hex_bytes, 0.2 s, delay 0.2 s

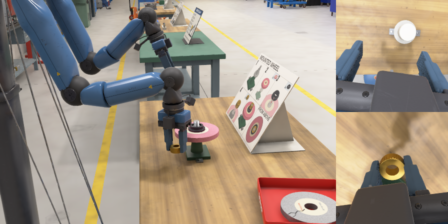R 9 529 1187, 4 100 -2, -87 4 49, 39. L -5 367 1616, 37 93 -7, -6 -6 -100, 94. Base. Camera 597, -1 33 95, 100 3 0

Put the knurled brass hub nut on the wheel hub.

7F87EB75D80E803631FFF800800800800800800000800800800
